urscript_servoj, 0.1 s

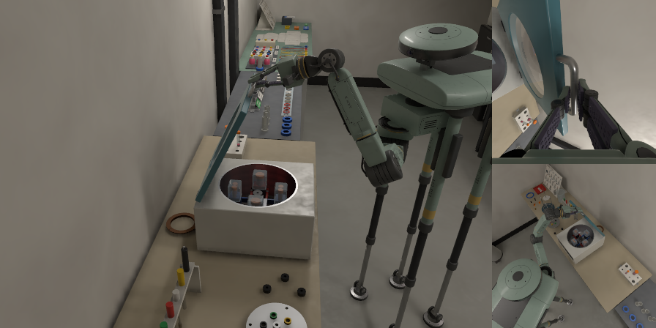R joints -48 102 33 93 89 78 -109, 761 -71 586, 72 -59 -37, 32 -18 93, 11. Torso joints 596. Base. Camera 1241 1084 1036, -31 -80 -52, -93 36 0
servoj([-0.8354, 1.7788, 0.5769, 1.6312, 1.5447, 1.3681, -1.9014])
rq_move(231)
set_torso([0.596])
set_base([0.000, 0.000, 0.0000])

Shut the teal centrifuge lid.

servoj([-0.9152, 1.7195, 0.5257, 1.7295, 1.4489, 1.4382, -1.9188])
rq_move(255)
set_base([0.000, 0.000, 0.0001])
